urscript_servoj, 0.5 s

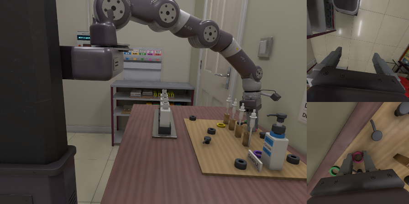R joints 74 89 6 32 -11 48 -115, 186 -749 23, -12 -13 -98, -75 67 0, 34. L joints 9 28 3 109 0 40 -9, 442 245 273, 0 0 -100, 0 100 0, 94. Torso joints 841. Base. Camera -554 -312 310, 97 -2 -25, -1 -100 4
servoj([1.2923, 1.5502, 0.1100, 0.5559, -0.1995, 0.8412, -2.0086]) # right
rq_move(163) # right
servoj([0.1509, 0.4863, 0.0582, 1.9043, 0.0011, 0.6937, -0.1518]) # left
rq_move(0) # left
set_torso([0.841])
set_base([0.000, 0.000, 0.0000])

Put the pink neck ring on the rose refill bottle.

servoj([1.2895, 1.3437, 0.1796, 0.6966, -0.1948, 0.8552, -1.9016]) # right
rq_move(179) # right
servoj([0.1526, 0.4866, 0.0584, 1.9042, 0.0019, 0.6934, -0.1541]) # left
set_base([0.000, 0.000, 0.0001])
